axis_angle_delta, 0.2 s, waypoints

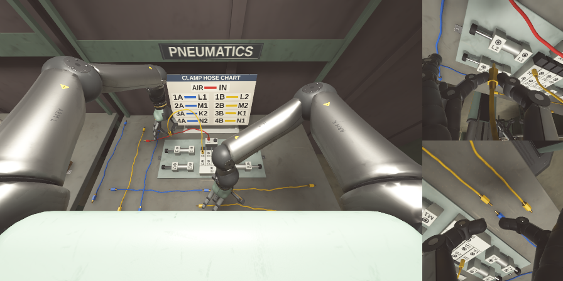R 278 -51 145, 1 0 -100, -78 63 -1, 15, tips 0 -17 129, 23 100 131, 0 16 131, -23 103 129. L 580 228 197, -32 -8 -94, 37 -93 -4, 8, tips 0 14 144, 23 -78 145, 0 -11 146, -23 -78 145. Base. Head 0 57. Camera 127 0 820, 54 0 -84, 0 -100 0

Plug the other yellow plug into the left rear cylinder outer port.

right position: 0.0 0.0 0.0; rotation: 0.93 0.12 0.34 0.4; gripper: 1.6; thumb: 0.0 0.0 0.0; index: 0.0 0.3 -0.2; middle: 0.0 0.0 0.0; ring: 0.0 0.0 0.0
left position: -1.0 -0.6 -7.6; rotation: 0.07 -0.48 -0.88 0.8; gripper: 0.0; thumb: 0.0 -2.4 -1.2; index: 0.0 0.0 0.0; middle: 0.0 3.5 -2.2; ring: 0.0 0.0 0.0
base: 0.0 0.0 0.0
